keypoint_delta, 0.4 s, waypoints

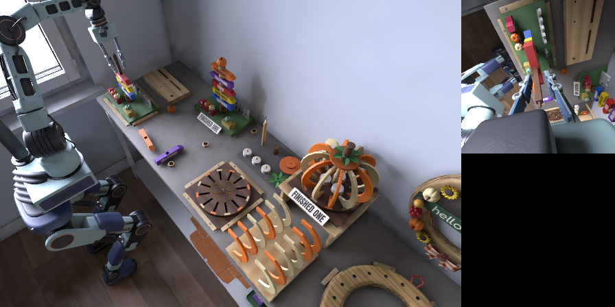R -513 820 1165, 19 96 -20, 77 -1 64, 32. Base. Camera 1053, -1 78 62, 100 1 0

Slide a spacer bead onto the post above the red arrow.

R595498378520496488525491499 B500500500
